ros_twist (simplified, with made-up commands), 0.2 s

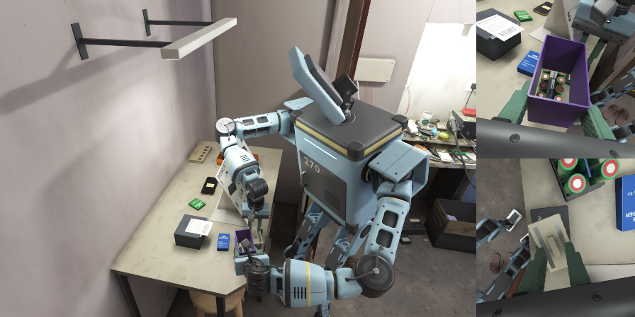R 368 -61 68, 3 3 -100, 86 -51 1, 26. L 489 74 132, -29 -82 -50, -94 34 -1, 59. Base. Camera 833 641 973, -40 -73 -55, -87 49 -1

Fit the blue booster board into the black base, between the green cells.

right_twist: {linear: {x: -0.036, y: -0.027, z: -0.015}, angular: {x: -0.04, y: 0.12, z: 0.48}}
right_gripper: {position: 0.026}
left_twist: {linear: {x: -0.039, y: -0.128, z: -0.056}, angular: {x: 0.00, y: 0.00, z: 0.00}}
left_gripper: {position: 0.050}
cmd_vel: {linear: {x: 0.000, y: 0.000}, angular: {z: 0.00}}
